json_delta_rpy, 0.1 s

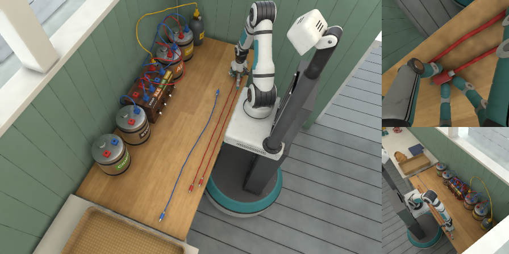R 253 -401 15, 0 -11 -99, 100 1 0, 28, tips 0 -23 147, 113 -37 129, 13 17 146, -13 18 146, -112 -37 129. Base. Camera 70 860 1395, 20 -48 -86, -93 -38 0

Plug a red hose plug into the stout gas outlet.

{"arm": {"grip": 0.16, "thumb": {"thumb_x": 0.0, "thumb_y": 4.2, "thumb_z": -0.1}, "middle": {"middle_x": -2.1, "middle_y": -2.4, "middle_z": -0.1}, "ring": {"ring_x": 2.1, "ring_y": -3.3, "ring_z": -0.1}}}
